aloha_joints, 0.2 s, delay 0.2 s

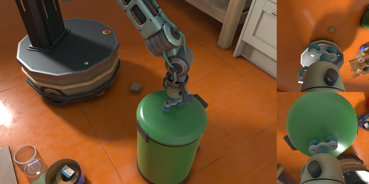R joints 106 16 -16 60 -15 -44 38, 643 -460 404, 0 -1 -100, -73 -68 1, 0. L joints 140 13 50 125 42 -26 16, 407 98 580, 0 0 -100, 0 -100 0, 40. Torso joints 241. Camera 659 -1000 1010, -17 68 -72, 97 25 0
[2.438, 0.226, 0.866, 2.187, 0.736, -0.455, 0.278, 1.00, 1.847, 0.272, -0.286, 1.050, -0.267, -0.770, 0.669, 0.00, 0.241]

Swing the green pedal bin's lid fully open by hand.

[2.438, 0.226, 0.866, 2.187, 0.736, -0.456, 0.278, 1.00, 1.830, 0.269, -0.278, 1.047, -0.267, -0.749, 0.666, 0.00, 0.241]
